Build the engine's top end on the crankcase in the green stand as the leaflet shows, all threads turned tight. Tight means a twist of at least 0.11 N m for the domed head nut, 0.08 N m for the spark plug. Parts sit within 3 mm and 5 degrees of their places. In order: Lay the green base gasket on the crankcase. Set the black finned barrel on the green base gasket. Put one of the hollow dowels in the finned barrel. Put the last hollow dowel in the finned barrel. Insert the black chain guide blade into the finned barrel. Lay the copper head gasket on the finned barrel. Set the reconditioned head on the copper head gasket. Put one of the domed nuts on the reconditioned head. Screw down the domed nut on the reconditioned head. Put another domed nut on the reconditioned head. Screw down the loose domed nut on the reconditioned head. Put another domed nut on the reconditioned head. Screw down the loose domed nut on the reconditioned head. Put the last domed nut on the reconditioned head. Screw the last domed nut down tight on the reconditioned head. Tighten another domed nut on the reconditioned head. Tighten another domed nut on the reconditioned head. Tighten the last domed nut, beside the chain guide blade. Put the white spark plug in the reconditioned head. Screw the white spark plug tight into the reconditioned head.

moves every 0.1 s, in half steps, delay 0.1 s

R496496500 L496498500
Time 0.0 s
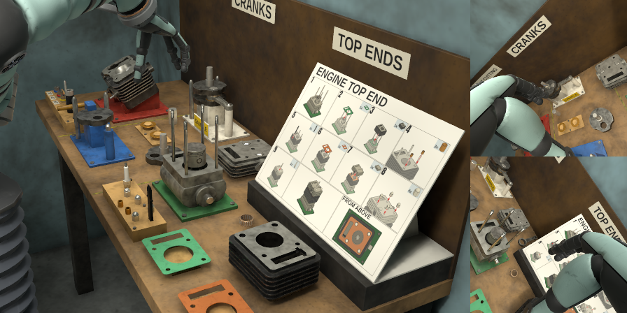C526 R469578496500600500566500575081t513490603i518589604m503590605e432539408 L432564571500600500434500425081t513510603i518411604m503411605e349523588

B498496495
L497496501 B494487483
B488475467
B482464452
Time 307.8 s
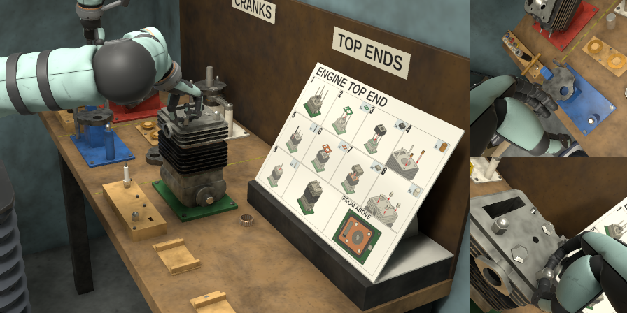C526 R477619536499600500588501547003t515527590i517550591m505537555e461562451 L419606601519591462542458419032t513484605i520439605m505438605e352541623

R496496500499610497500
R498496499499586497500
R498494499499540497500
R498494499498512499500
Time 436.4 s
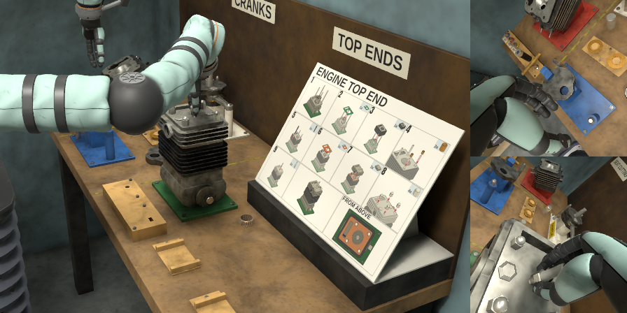C526 R481615549500600499500501600009t512529604i520552605m505549605e463577456 L419606601519591462542458419032t513484605i520439605m505438605e352541623

R496500502501610498500
R497500501501610498500
R497500501501610498500
R499500502501610498500
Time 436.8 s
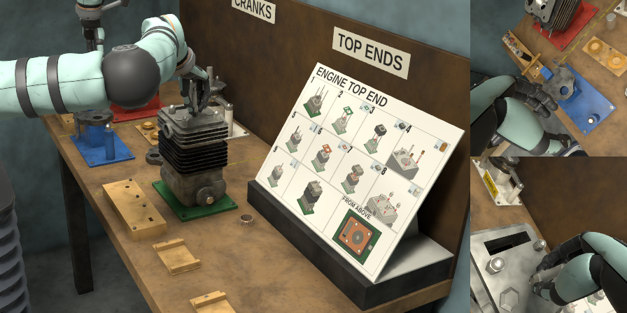C526 R481615549499600500574501568008t511529604i520551605m505549605e462566458 L419606601519591462542458419032t513484605i520439605m505438605e352541623

R499500502498610499500t504510497m500498499
R499500502498610499500t504509497i499494498
R502500501498610499500
R502498501498594499500t503507498i500496498m500499499
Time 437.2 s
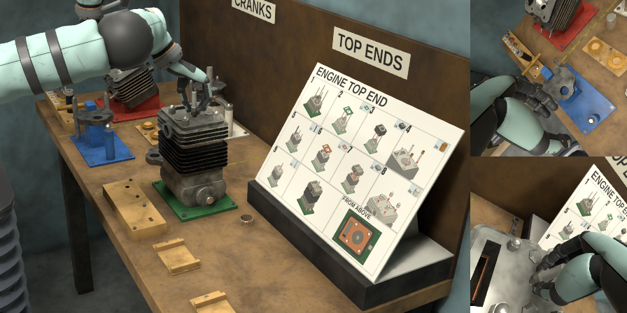C526 R480615549499600501600501491009t511529604i520551605m505549604e457557477 L418606601519591462542458419032t513484605i520439605m505438605e352541623

R500498500497518498500t501503500i500499500m500499500
R501500498498436499500t501500500i500501500m500501500
R502500497500398500500t501499500i500502500m500501500
R500498496500390500500t501499500i500502500m500502500
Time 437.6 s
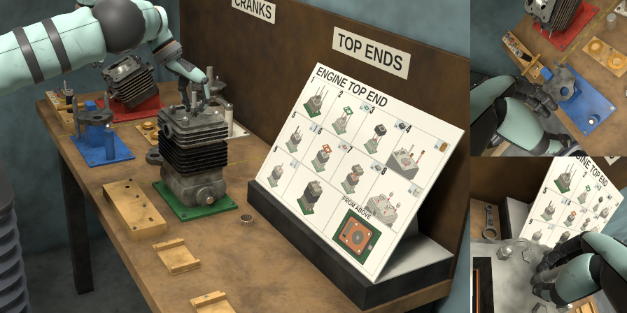C526 R480615549499600500597500476011t511528604i520552605m505550605e455556481 L418606602519591462542458419032t513484605i520439605m505438605e352541623

R499496497500390500500t500499499i500503500m500503500e528546407
R498496499500390500500t500495499i500505500m500507500
R498496499502388501500t500494500i500504500m500507500
R501494498503388499500t501495500m501504500
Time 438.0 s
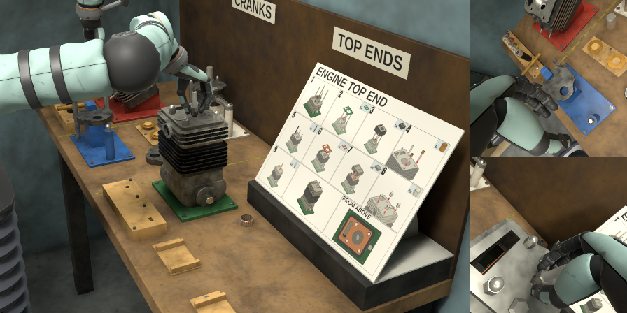C526 R480615549499600499583501556017t512525604i520555605m505554605e462565462 L419606602519591462542458419032t513484605i520439605m505438605e352541623

R502496497503390499500t501498500
R502496497502390501500t501503500i500498500m501498500
R501496498502390501500t500504500i500496500m500496500
R500496500502392501500i500496500
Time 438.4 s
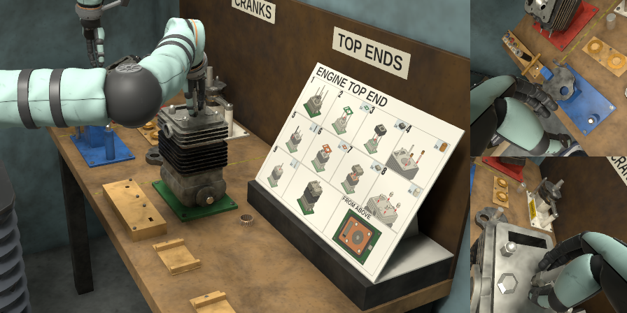C526 R481615549500600499514501599024t512521604i520557605m506557605e463575455 L419606601519591462542458419032t513484605i520439605m505438605e352541623

R500498500500390500500t500503500i500496500m500496500
R497498501501404498500t500503500i500496500m500496500
R496496500501484498500i500501500
R497496498498566499500t500503501i500501500
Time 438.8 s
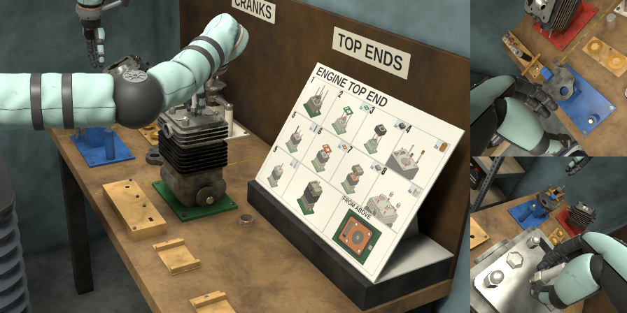C526 R481615549500600500439500579015t513525604i520553605m506552605e461580470 L419606602519591462542458419032t513484605i520439605m505438605e352541623

R497496493500602500500t500501500i500498500
R497496493501610498500t501506498i499495499m500498499e506462435
R497498498501610498500t502511496i499493498m500496498
R497498501503608499500t502511496i499494498m499495498
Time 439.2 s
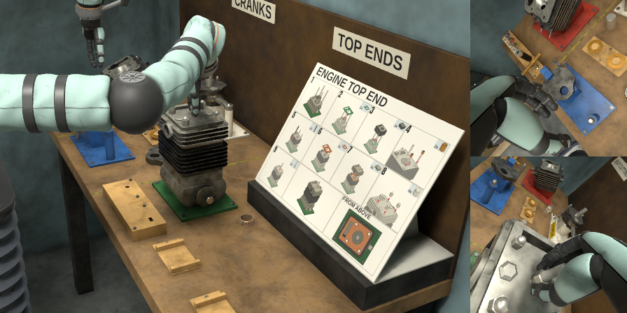C526 R481615549500600499500501600013t512527604i520552605m506551605e463576456 L419606601519591462542458419032t513484605i520439605m505438605e351541623

R497496501503608499500t501511497i499493498m499494498
R497496501500608500500
R500496500500610500500
R500496500499610497500
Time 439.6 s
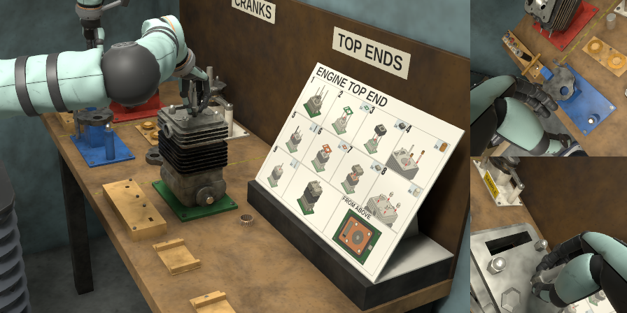C526 R480615549499600500573501568010t512527604i520551605m505550605e462565458 L419606601519591462542458419032t513484605i520439605m505438605e352541623

R500496500498610496500
R500496500498610499500
R501496498498610499500
R501494498498594499500t502509497i499497499m500497499
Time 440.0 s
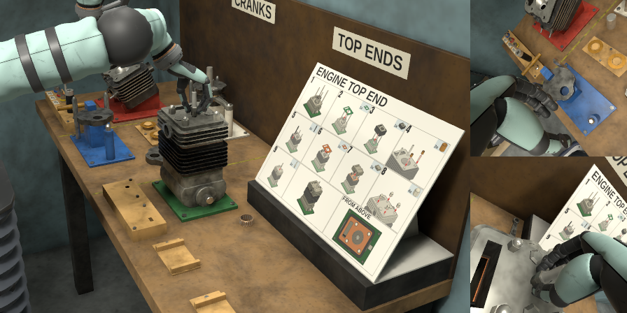C526 R481615549499600501600501491010t511527604i520550605m505550604e457556477 L418606602519591462542458419032t513484605i520439605m505438605e352541623

R499494497498518499500t501503499i500499500m500499500
R499496497498436499500t501500500i500501500m500501500
R500496496500398500500t500499500i500502500
R500496496500390500500t500498500i500502500m500502500
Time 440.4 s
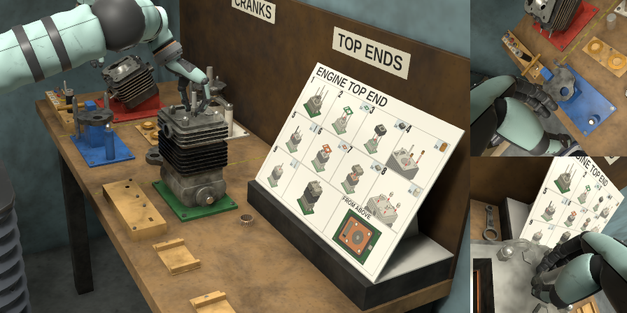C526 R481615550500600500597500476012t511526604i520550605m505550605e455554481 L419606602519591462542458419032t513484605i520439605m505438605e352541623

R498498496500390500500t500498500i500503500m500503500e529546409
R497498498500390500500t500495500i500505500m500505500
R498496499500390500500t501497500m500505500
R501496498500388500500i500503500
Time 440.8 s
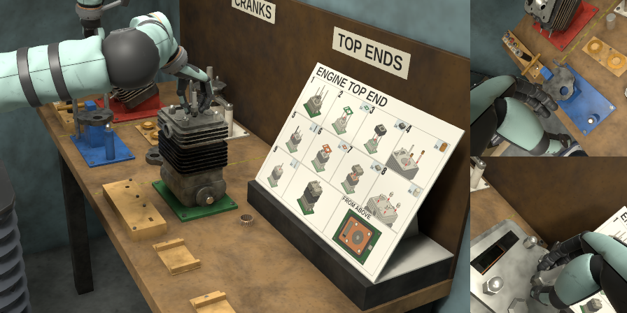C526 R480615549500600500583500556018t511523604i520554605m505554605e461563461 L419606601519591462542458419032t513484605i520439605m505438605e352541623

R501498498500390500500i500502500m501502500
R501498498502390501500t501504500i500498500m501498500
R500496500501390503500t501505500i500496500m500496500
R498496499501392503500
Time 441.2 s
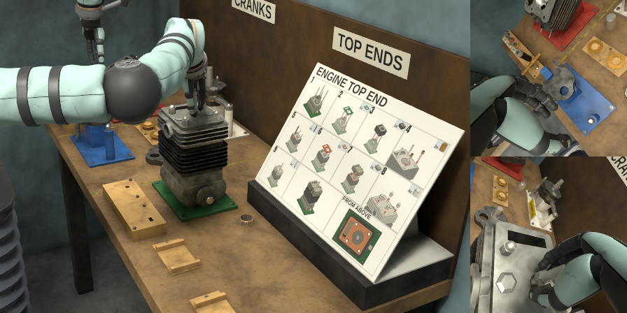C526 R481615549501600499514501599022t512522604i520557605m505557605e463574455 L419606601519591462542458419032t513484605i520439605m505438605e352541623

R497498501502390501500t500504500i500496500m500496500
R497498501503404499500t500499500i500501500m501500500
R496498500501484498500t500504499i500498499m500498499
R497498498498566499500t501509498i499495499m500497499
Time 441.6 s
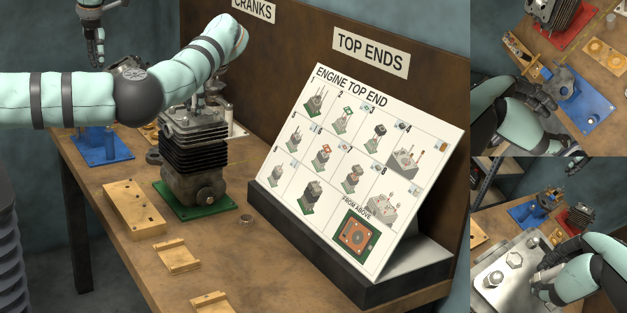C526 R481615549500600500439499579014t513526604i520553605m505552605e461580470 L419606602519591462542458419032t513484605i520439605m505438605e352541623

R497496493498602499500t501513496i499494498m499495498
R496494495501610498500
R496496500501610498500t503511497i499493499m500496499e500444462
R494496501500608500500i499492498
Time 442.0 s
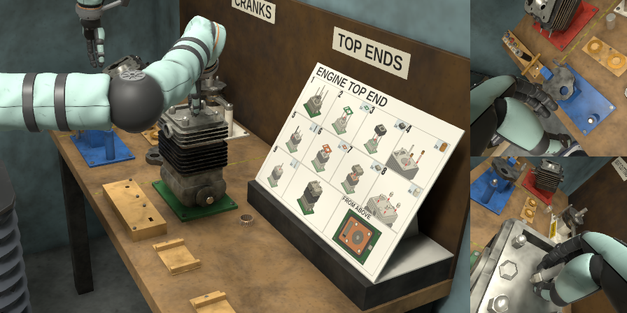C526 R481615549500600499500501600009t511530603i520552605m505550604e463576456 L419606601519591462542458419032t513484605i520439605m505438605e351541623

R494496501503610499500
R496496502501610498500
R497496501501610498500
R497496501501610498500t505511496
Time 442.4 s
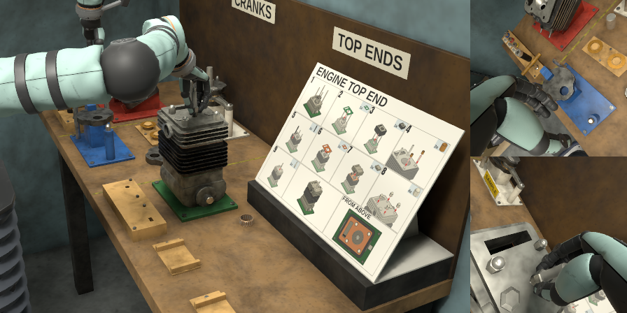C526 R481615549499600499573501568008t510529604i520551605m505549604e462563458 L419606601519591462542458419032t513484605i520439605m505438605e352541623

R499494502499610497500
R499496502497610498500
R499494502497610498500
R499494502499602497500
